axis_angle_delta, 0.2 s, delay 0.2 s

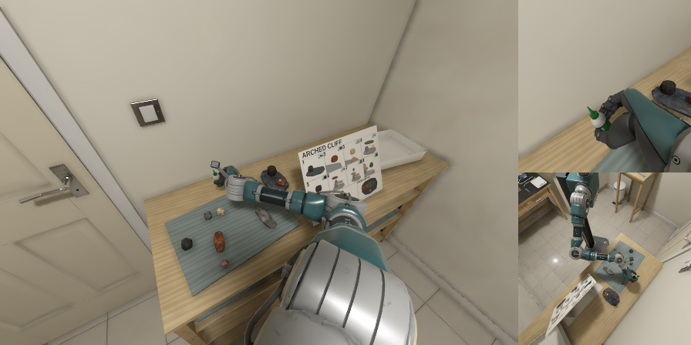R 570 -494 100, 75 10 -65, 17 -98 5, 25, tips 15 27 124, 24 66 126, 6 66 125, -10 43 56, -22 42 51. Base. Head -57 41. Camera 97 -77 671, 41 -63 -66, -84 -54 0

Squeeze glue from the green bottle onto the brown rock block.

position: 3.7 3.7 -3.6; rotation: 0.22 -0.96 -0.17 18.7; gripper: 1.0; thumb: 0.1 1.8 -0.5; index: -0.1 -0.9 -0.2; middle: 0.0 -0.9 -0.3; ring: 0.0 0.0 0.0; little: 0.0 0.0 0.0
base: 0.0 0.0 0.0
head: 0.1 0.0
